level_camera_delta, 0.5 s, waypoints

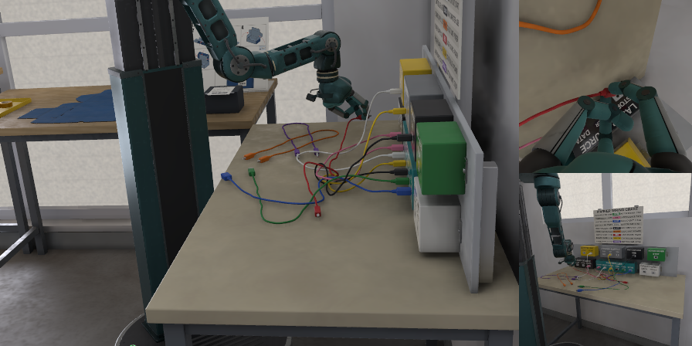R 249 495 1836, 61 75 25, 69 -66 30, 21, tips 0 29 105, 12 7 150, -11 6 150. Base. Camera 554, -2 33 94, 100 7 0

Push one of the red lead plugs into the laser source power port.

R546522461500555499485t500500500i483490489m517491488 B500500500
